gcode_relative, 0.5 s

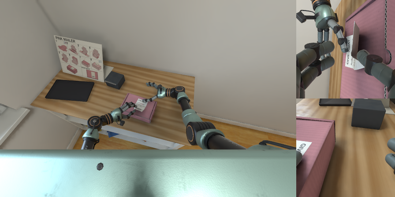R 570 12 92, 23 93 -29, 97 -21 10, 115, tips 0 -69 144, 12 63 146, -12 63 147. L 418 91 128, 53 -78 -33, -40 12 -91, 30, tips 0 24 146, 12 -23 147, -12 -23 147. Base. Head 0 60. Camera 118 -1 770, 50 0 -86, 0 -100 0

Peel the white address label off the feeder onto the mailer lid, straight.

T1 G91 G1 X-1.4 Y0.9 Z0.4 A0.0 B0.0 C0.0 S91.6
T1 M100 (thumb) 0.0 1.3 0.0
T2 G91 G1 X-4.7 Y8.7 Z1.0 A0.0 B0.0 C0.0 S26.9
T2 M100 (thumb) 0.0 0.0 -0.7
